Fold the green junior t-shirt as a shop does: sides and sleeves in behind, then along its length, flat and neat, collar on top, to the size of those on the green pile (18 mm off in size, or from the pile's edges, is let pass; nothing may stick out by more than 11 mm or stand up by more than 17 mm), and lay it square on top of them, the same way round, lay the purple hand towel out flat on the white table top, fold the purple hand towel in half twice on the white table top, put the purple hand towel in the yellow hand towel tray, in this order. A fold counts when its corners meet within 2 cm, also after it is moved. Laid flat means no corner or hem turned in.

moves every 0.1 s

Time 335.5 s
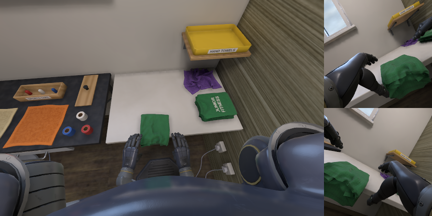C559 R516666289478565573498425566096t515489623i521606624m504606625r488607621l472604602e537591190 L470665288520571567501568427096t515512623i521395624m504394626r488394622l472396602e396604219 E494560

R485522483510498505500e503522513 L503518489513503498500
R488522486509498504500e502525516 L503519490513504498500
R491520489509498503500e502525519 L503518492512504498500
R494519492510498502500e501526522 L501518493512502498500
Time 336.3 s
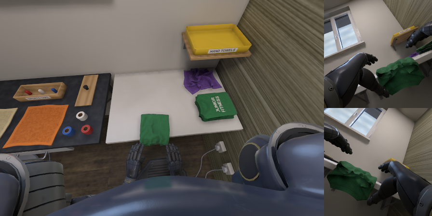C559 R508681281473539588500409540096t515489623i521606624m504606625r488607621l472604602e538613209 L472679282528541587501591457096t515512623i521395624m504394626r488394622l472396602e413620227 E494560

R497514498508499500500 L501517496509500500500
R498512498507499500500 L500516497508500501500
R499510499505500500500 L501515496506499501500
R500508499504500500500 L502513496505499500500
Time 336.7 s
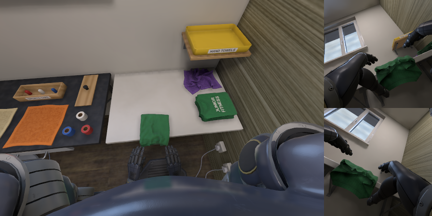C559 R508685281473530592500405531096t515489623i521606624m504606625r488607621l472604602e538622224 L472685280528530591501595469096t515512623i521395624m504394626r488394622l472396602e427626231 E494560

R501505499 L500508502505500501500
R501502499501499500500 L498503504503500501500
hold
L500501499
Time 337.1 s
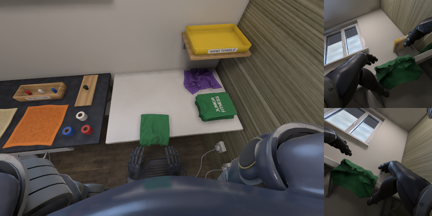C559 R508686281473528592500404529096t515489623i521606624m504606625r488607621l472604602e538625230 L472686281528526592501596473096t515512623i521395624m504394626r488394622l472396602e435628234 E494560

hold
hold
R501500500
hold
hold
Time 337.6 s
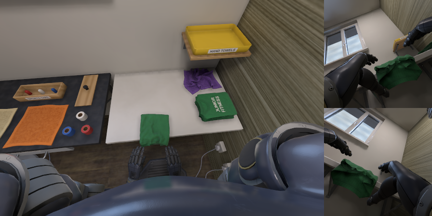C559 R508686281472528592500404529096t515489623i521606624m504606625r488607621l472604602e538625230 L472687281527527592501596472096t515512623i521395624m504394626r488394622l472396602e435628234 E494560

hold
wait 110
R500499501498500500500 L500498497497500500500
R502496502495500500500e509488466 L499495498495499500500e476495498
R505492502493499500500 L497493501494499500500e470492499
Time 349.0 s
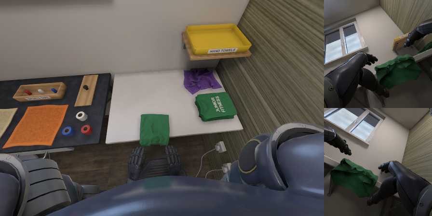C559 R508685281472531591500405533096t515489623i521606624m504606625r488607621l472604602e539622223 L472686280527530591501595468096t515512623i521395624m504394626r488394622l472396602e429627233 E494560

R506490503492499500500 L497492503492499500500
R507490505490499499500 L496490503491499499500
R508489506489499499500 L495488503490499499500
R508488507489499500500 L495487504489498499500
